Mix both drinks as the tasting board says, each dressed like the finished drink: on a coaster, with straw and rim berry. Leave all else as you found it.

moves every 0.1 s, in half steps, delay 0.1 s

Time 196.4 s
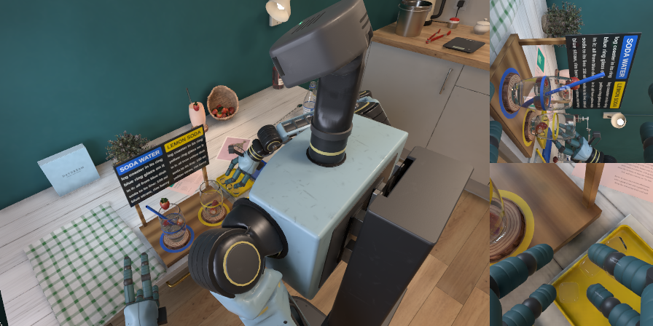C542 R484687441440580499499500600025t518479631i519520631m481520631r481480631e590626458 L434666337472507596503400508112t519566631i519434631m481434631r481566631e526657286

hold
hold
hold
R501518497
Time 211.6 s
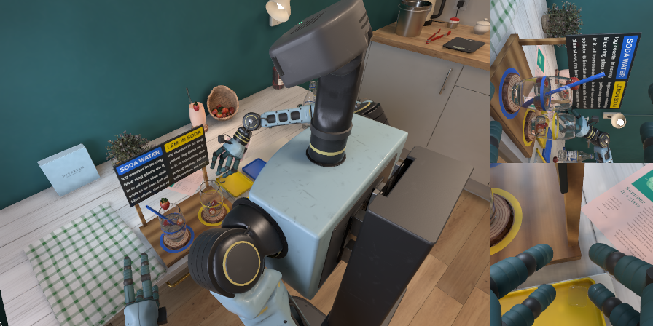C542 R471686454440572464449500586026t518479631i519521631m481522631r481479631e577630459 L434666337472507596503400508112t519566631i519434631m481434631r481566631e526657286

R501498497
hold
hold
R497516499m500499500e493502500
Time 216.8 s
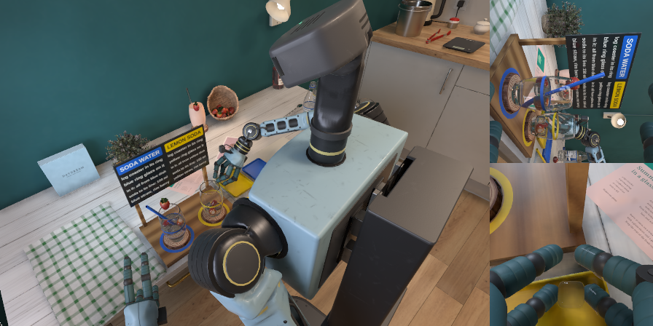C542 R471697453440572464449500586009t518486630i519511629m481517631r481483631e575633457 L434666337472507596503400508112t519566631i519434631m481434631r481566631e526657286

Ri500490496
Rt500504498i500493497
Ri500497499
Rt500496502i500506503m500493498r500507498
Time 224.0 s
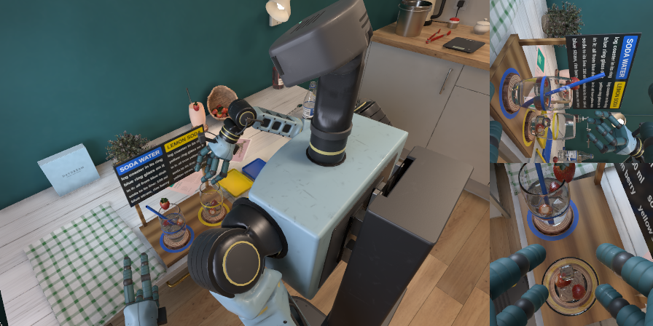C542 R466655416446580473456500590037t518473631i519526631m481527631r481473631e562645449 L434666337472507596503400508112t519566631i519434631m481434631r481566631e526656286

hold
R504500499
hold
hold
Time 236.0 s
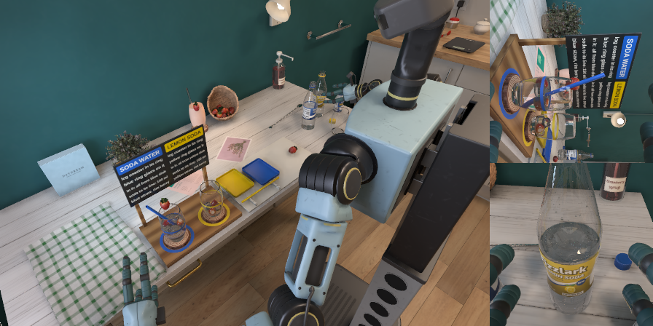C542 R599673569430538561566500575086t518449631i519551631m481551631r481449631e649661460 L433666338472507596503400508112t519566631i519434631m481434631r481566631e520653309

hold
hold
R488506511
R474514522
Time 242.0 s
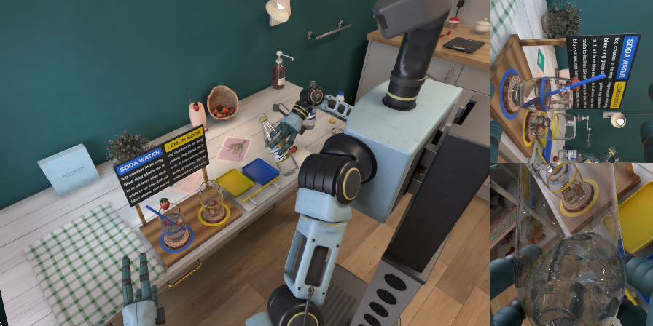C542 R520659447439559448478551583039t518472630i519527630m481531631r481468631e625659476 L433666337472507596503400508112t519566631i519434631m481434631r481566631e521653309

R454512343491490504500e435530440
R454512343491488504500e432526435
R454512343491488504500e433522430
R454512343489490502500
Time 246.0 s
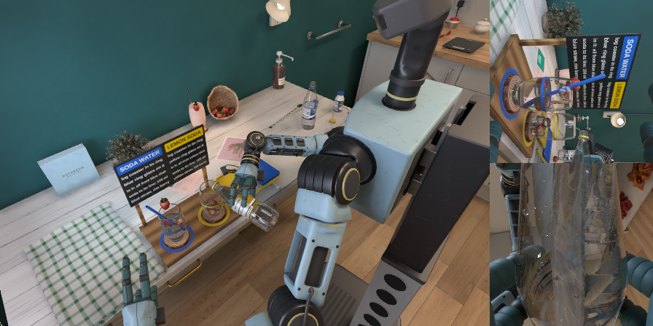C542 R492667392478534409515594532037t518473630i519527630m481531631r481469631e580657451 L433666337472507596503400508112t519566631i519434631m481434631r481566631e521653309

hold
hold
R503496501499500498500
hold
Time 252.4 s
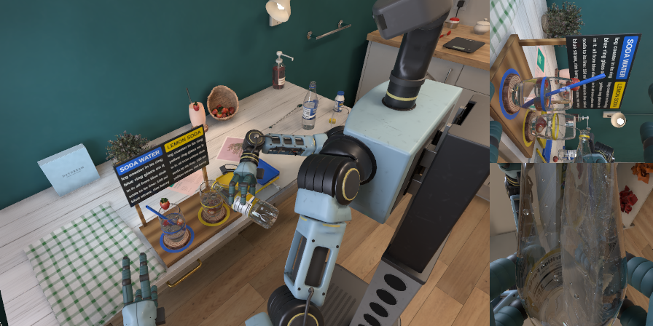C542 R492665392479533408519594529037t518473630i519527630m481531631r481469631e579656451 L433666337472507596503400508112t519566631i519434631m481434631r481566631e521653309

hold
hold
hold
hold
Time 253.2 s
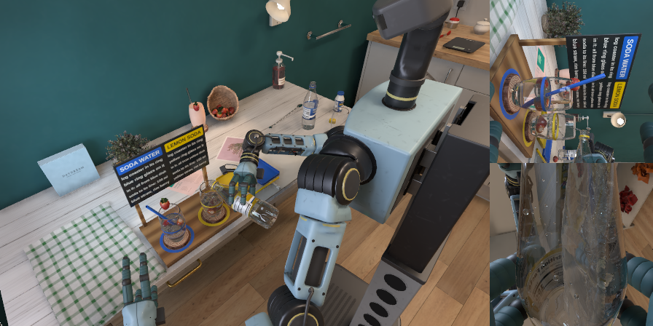C542 R492665392479533408519594529037t518473630i519527630m481531631r481469631e579656451 L433666337472507596503400508112t519566631i519434631m481434631r481566631e521653309

hold
hold
hold
hold
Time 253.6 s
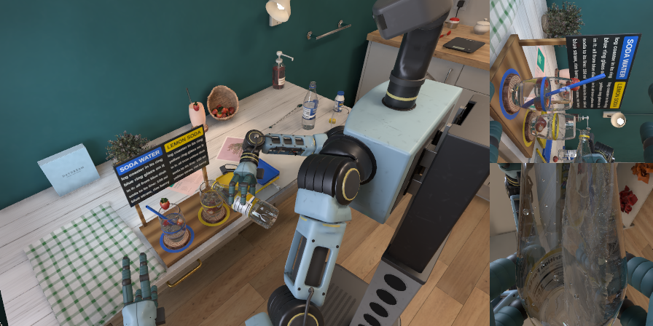C542 R492665392479533408519594529037t518473630i519527630m481531631r481469631e579656451 L433666337472507596503400508112t519566631i519434631m481434631r481566631e521653309

hold
hold
hold
hold
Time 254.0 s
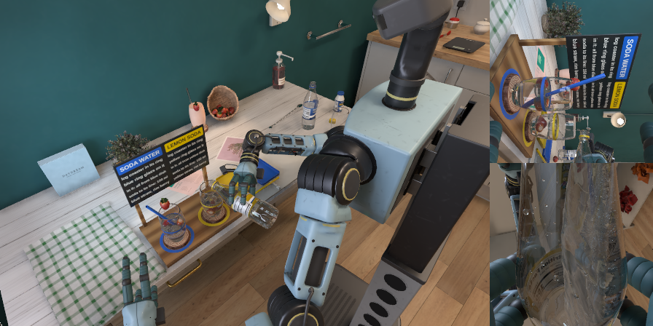C542 R492665392479533408519594529037t518473630i519527630m481531631r481469631e579656451 L433666337472507596503400508112t519566631i519434631m481434631r481566631e521653309

hold
hold
hold
hold
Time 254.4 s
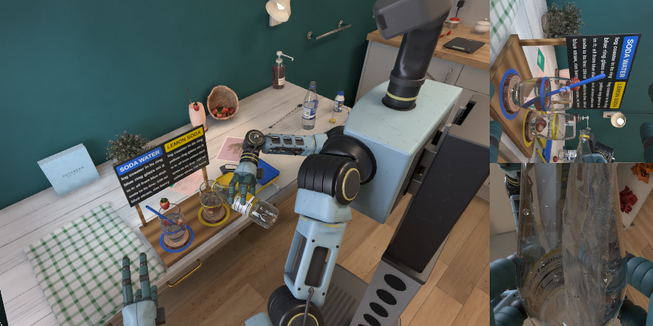C542 R492665392479533408519594529037t518473630i519527630m481531631r481469631e579656451 L433666337472507596503400508112t519566631i519434631m481434631r481566631e521653309

hold
hold
hold
hold
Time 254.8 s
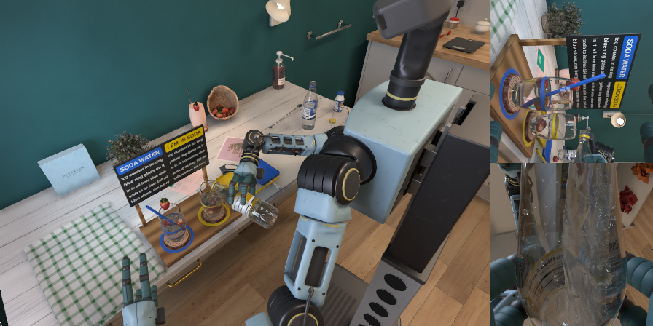C542 R492665392479533408519594529037t518473630i519527630m481531631r481469631e579656451 L433666337472507596503400508112t519566631i519434631m481434631r481566631e521653309

hold
hold
hold
hold
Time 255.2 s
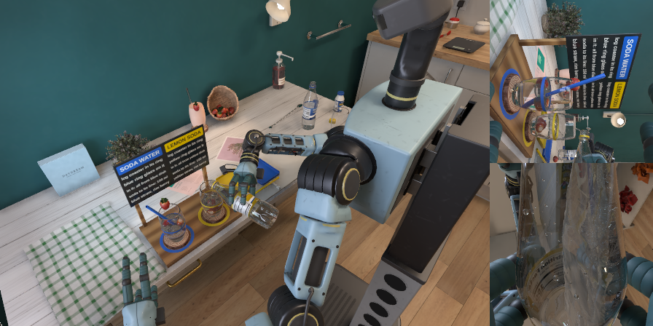C542 R492665392479533408519594529037t518473630i519527630m481531631r481469631e579656451 L433666337472507596503400508112t519566631i519434631m481434631r481566631e521653309

hold
hold
hold
hold
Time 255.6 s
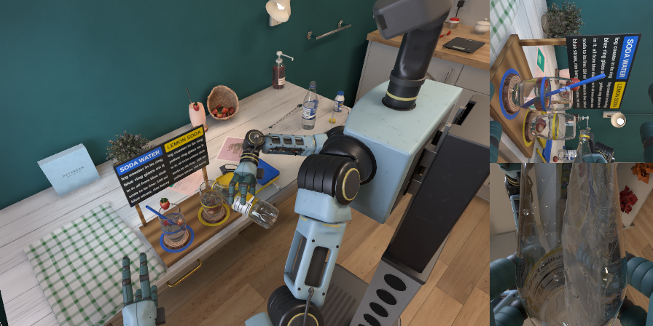C542 R492665392479533408519594529037t518473630i519527630m481531631r481469631e579656451 L433666337472507596503400508112t519566631i519434631m481434631r481566631e521653309

hold
hold
hold
hold
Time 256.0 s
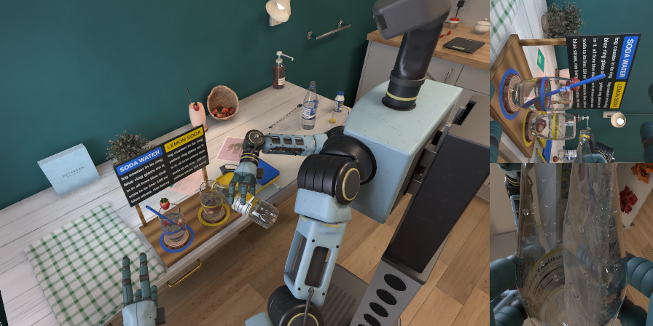C542 R492665392479533408519594529037t518473630i519527630m481531631r481469631e579656451 L433666337472507596503400508112t519566631i519434631m481434631r481566631e521653309

hold
hold
hold
hold
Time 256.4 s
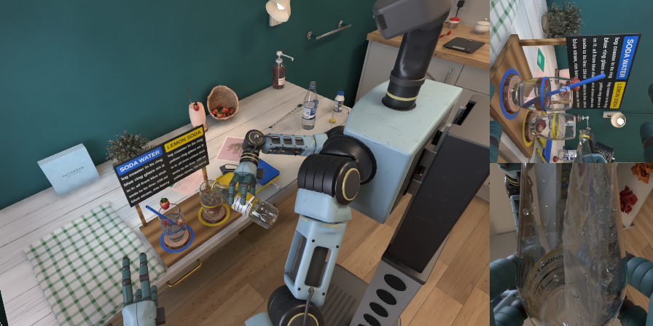C542 R492665392479533408519594529037t518473630i519527630m481531631r481469631e579656451 L433666337472507596503400508112t519566631i519434631m481434631r481566631e521653309

hold
hold
R504508499504500507500
R504518499510500515500
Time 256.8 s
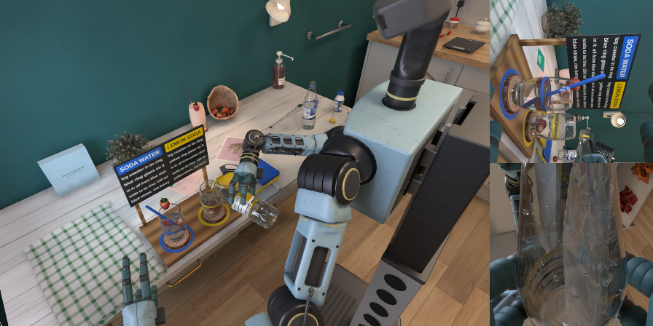C542 R492665392479533408519594529037t518473630i519527630m481531631r481469631e579656451 L433666337472507596503400508112t519566631i519434631m481434631r481566631e521653309

R504524499516500520500
R503522501517500522500
R502516503515500519500
R502512503511500512500
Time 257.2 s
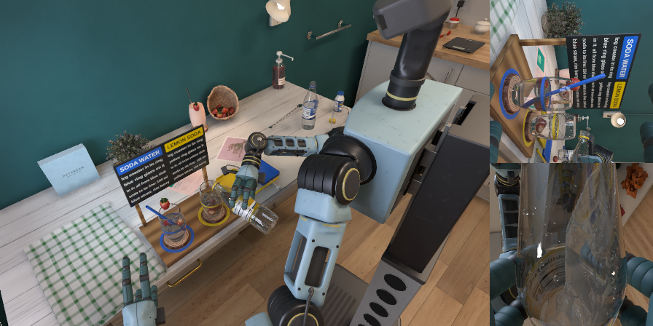C542 R492670392474539411507592538037t518473630i519527630m481531631r481469631e582658452 L433666337472507596503400508112t519566631i519434631m481434631r481566631e521653309

hold
R503502501502500503500
hold
hold
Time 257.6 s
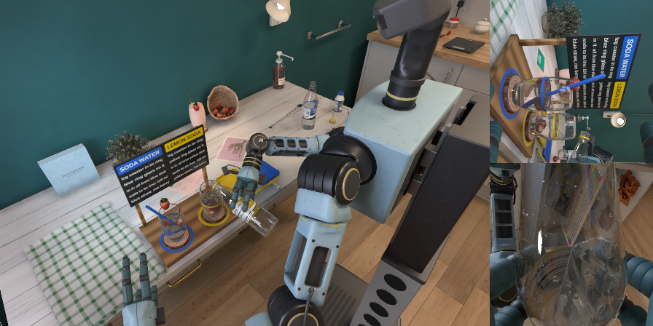C542 R492671392473540412504591541037t518473630i519527630m481531631r481469631e582658452 L433666337472507596503400508112t519566631i519434631m481434631r481566631e521653309

hold
hold
hold
hold
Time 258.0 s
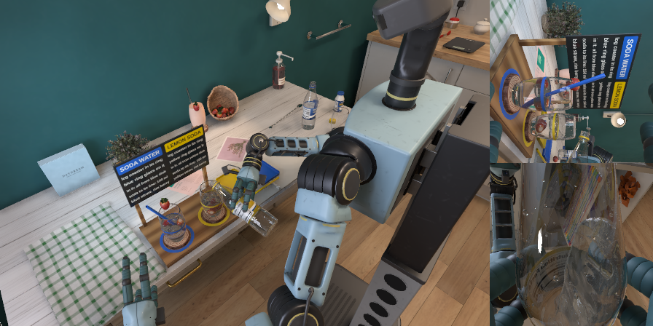C542 R492671392473540412504591541037t518473630i519527630m481531631r481469631e582658452 L433666337472507596503400508112t519566631i519434631m481434631r481566631e521653309

hold
hold
hold
hold
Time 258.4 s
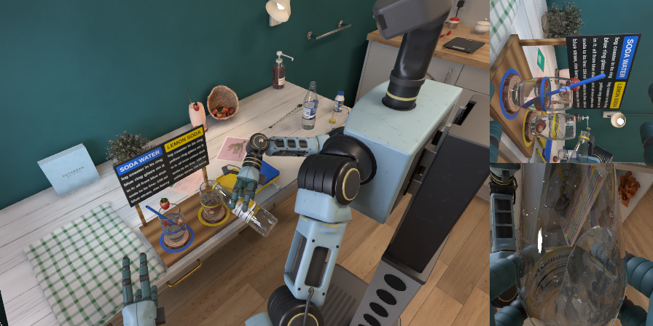C542 R492671392473540412504591541037t518473630i519527630m481531631r481469631e582658452 L433666337472507596503400508112t519566631i519434631m481434631r481566631e521653309

hold
hold
hold
hold
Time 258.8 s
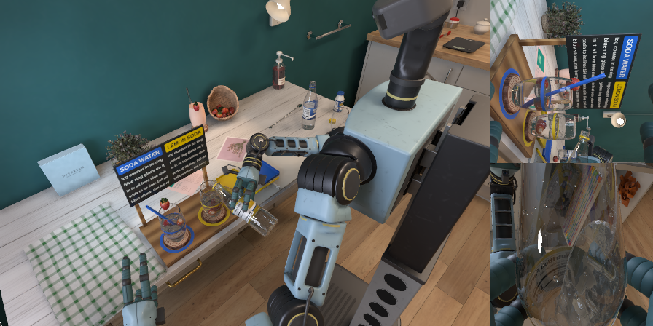C542 R492671392473540412504591541037t518473630i519527630m481531631r481469631e582658452 L433666337472507596503400508112t519566631i519434631m481434631r481566631e521653309

hold
hold
hold
hold
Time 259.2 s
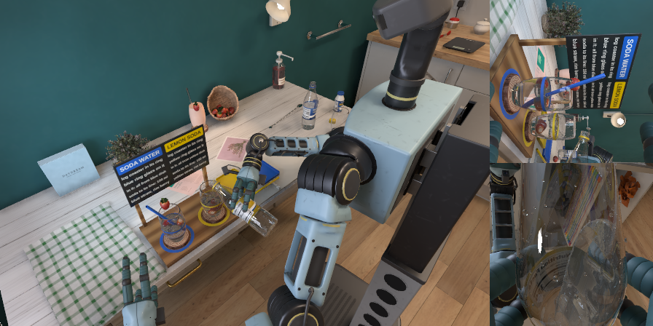C542 R492671392473540412504591541037t518473630i519527630m481531631r481469631e582658452 L433666337472507596503400508112t519566631i519434631m481434631r481566631e521653309

hold
hold
hold
hold
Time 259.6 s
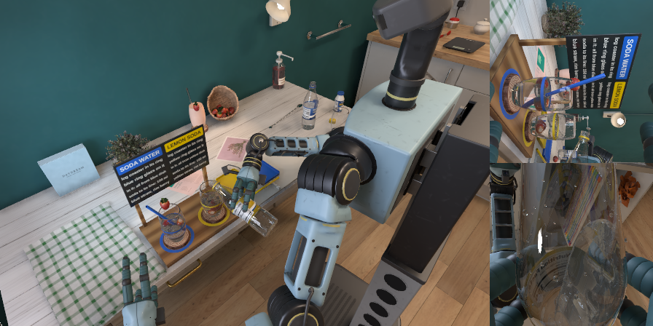C542 R492671392473540412504591541037t518473630i519527630m481531631r481469631e582658452 L433666337472507596503400508112t519566631i519434631m481434631r481566631e521653309

hold
hold
hold
hold
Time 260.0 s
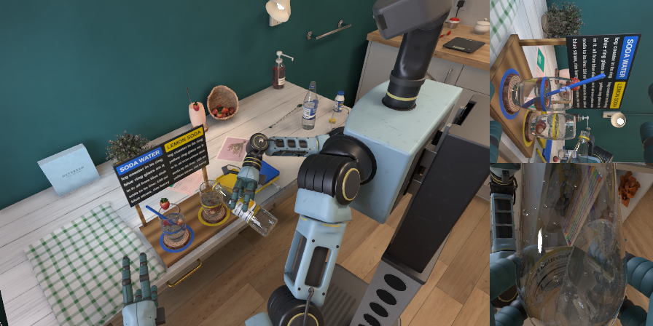C542 R492671392473540412504591541037t518473630i519527630m481531631r481469631e582658452 L433666337472507596503400508112t519566631i519434631m481434631r481566631e521653309

hold
hold
hold
hold
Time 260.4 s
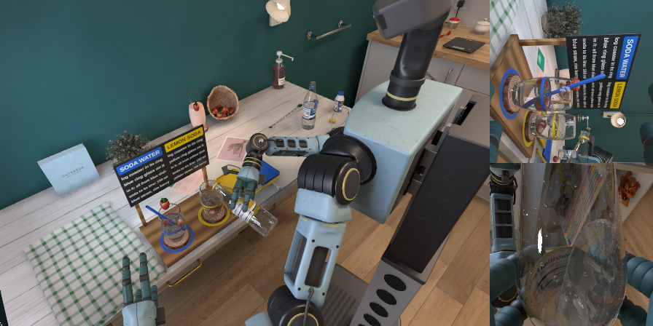C542 R492671392473540412504591541037t518473630i519527630m481531631r481469631e582658452 L433666337472507596503400508112t519566631i519434631m481434631r481566631e521653309

hold
hold
hold
hold
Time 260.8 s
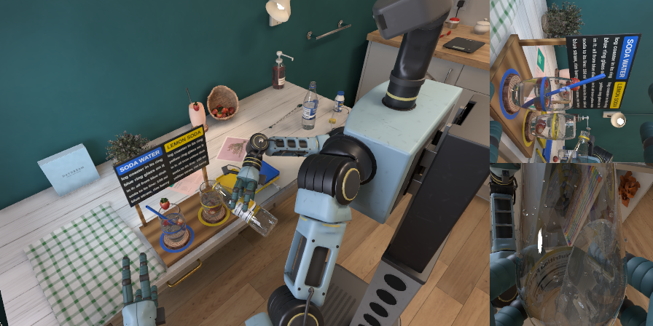C542 R492671392473540412504591541037t518473630i519527630m481531631r481469631e582658452 L433666337472507596503400508112t519566631i519434631m481434631r481566631e521653309

hold
hold
hold
hold
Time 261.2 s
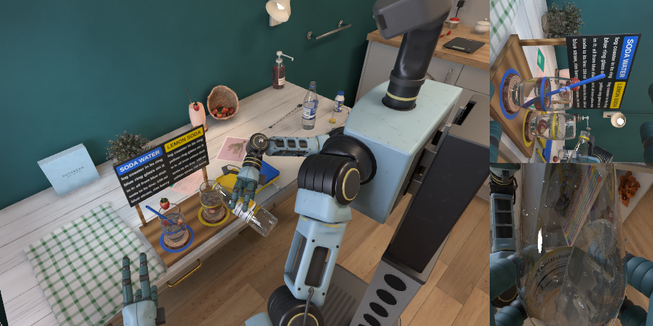C542 R492671392473540412504591541037t518473630i519527630m481531631r481469631e582658452 L433666337472507596503400508112t519566631i519434631m481434631r481566631e521653309

hold
hold
hold
hold
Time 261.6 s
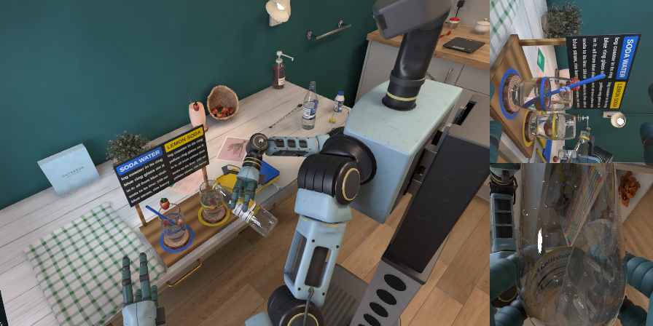C542 R492671392473540412504591541037t518473630i519527630m481531631r481469631e582658452 L433666337472507596503400508112t519566631i519434631m481434631r481566631e521653309

hold
hold
hold
hold
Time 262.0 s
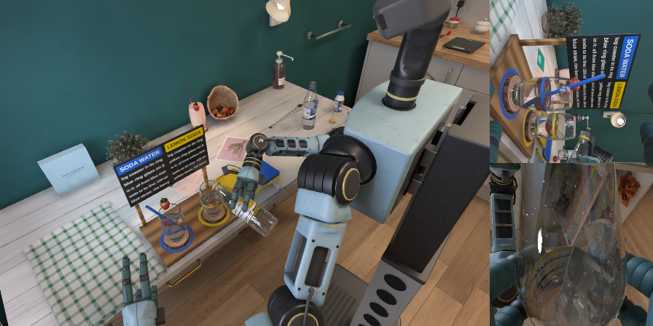C542 R492671392473540412504591541037t518473630i519527630m481531631r481469631e582658452 L433666337472507596503400508112t519566631i519434631m481434631r481566631e521653309

hold
hold
hold
hold
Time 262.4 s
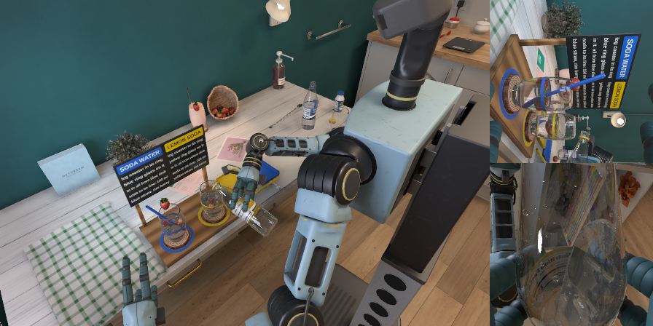C542 R492671392473540412504591541037t518473630i519527630m481531631r481469631e582658452 L433666337472507596503400508112t519566631i519434631m481434631r481566631e521653309

hold
hold
hold
hold
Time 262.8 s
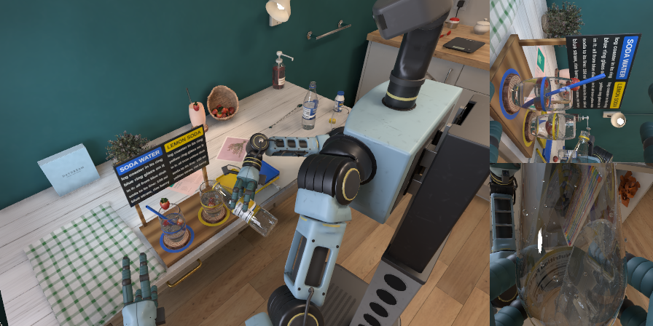C542 R492671392473540412504591541037t518473630i519527630m481531631r481469631e582658452 L433666337472507596503400508112t519566631i519434631m481434631r481566631e521653309

hold
hold
R508494494504500507500
R515492490512500514500
